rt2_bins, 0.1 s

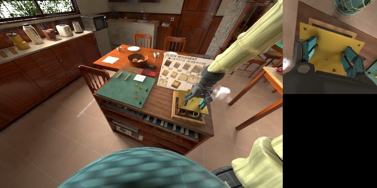R 470 -384 130, 1 0 -100, 39 92 0, 85. Base. Camera 131 -10 606, 70 -8 -71, -11 -99 0

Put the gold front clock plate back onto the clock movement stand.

0 128 128 126 128 128 128 97 128 128 128
